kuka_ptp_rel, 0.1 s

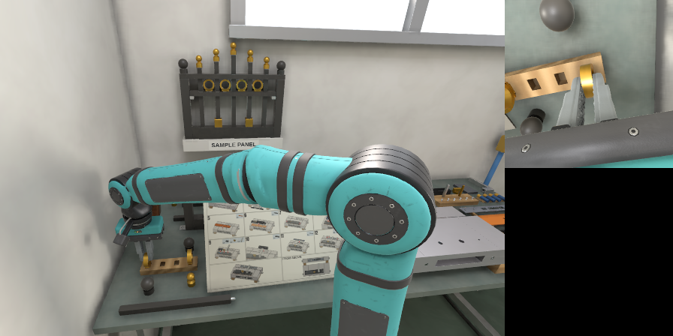R joints -33 0 110 0 69 53, 551 314 57, 0 0 -100, 35 94 0, 12. Base. Camera -70 323 615, 78 -44 -44, -47 -88 3

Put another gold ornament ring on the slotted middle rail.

PTP_REL {A1 -0.05, A2 -0.17, A3 -0.68, A4 0.00, A5 0.85, A6 0.05}
GRIP(0.0)
